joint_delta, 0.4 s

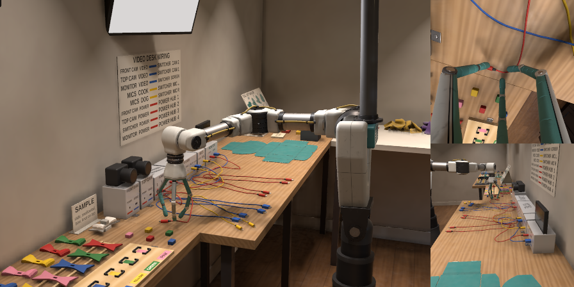R joints 90 12 -93 82 87 -86 -99, 638 52 32, 2 0 -100, -98 19 -2, 40, tips 0 -40 199, 17 10 199, -17 10 199. Torso joints 340. Base. Camera -145 1704 717, 35 -91 -22, -93 -36 0

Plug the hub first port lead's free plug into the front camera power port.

R499486501468499502416501t500500500i500500500m500500500 B500500500
